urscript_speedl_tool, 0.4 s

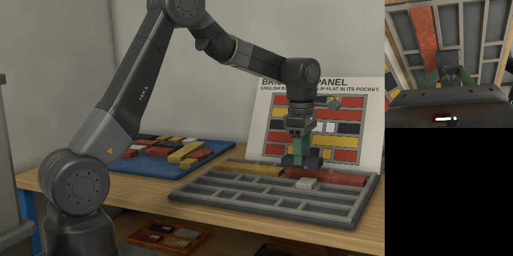R 267 345 1117, -1 100 0, -53 0 -85, 50. Base. Camera 440, -1 22 98, 100 6 0

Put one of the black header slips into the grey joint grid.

speedl(in_tool([0.201, 0.019, 0.038, 0.02, 0.00, -0.02]), a=5)
rq_move(163)
set_base([0.000, 0.000, 0.000])
